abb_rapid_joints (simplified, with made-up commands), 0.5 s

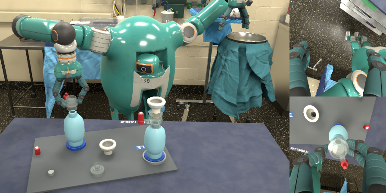R joints 103 104 -80 106 -71 94 -59, 391 -440 195, 0 1 -100, -12 -99 -1, 35, tips 0 -26 145, 12 27 147, -12 26 146. L joints 40 123 13 111 -42 111 -51, 256 357 360, 0 -1 -100, 0 -100 1, 126, tips 0 75 145, 12 -74 147, -12 -74 147. Torso joints 467. Base. Camera 1297 -594 647, -81 39 -44, 43 91 1
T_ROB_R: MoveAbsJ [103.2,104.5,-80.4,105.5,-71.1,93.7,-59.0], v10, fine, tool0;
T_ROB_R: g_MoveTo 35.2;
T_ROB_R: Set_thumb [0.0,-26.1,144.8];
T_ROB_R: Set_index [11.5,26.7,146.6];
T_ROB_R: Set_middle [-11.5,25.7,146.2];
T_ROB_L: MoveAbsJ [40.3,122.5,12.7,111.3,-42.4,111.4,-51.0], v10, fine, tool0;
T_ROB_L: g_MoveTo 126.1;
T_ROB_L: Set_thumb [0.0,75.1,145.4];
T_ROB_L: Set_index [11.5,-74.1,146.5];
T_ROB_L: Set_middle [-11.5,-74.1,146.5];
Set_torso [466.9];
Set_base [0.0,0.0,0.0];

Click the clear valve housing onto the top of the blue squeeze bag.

T_ROB_R: MoveAbsJ [102.0,105.0,-80.9,107.1,-71.5,91.9,-58.6], v30, fine, tool0;
T_ROB_R: g_MoveTo 20.7;
T_ROB_R: Set_thumb [0.0,5.5,129.5];
T_ROB_R: Set_index [11.5,-1.8,135.8];
T_ROB_R: Set_middle [-11.5,-0.7,136.3];
Set_base [0.0,-0.2,0.0];
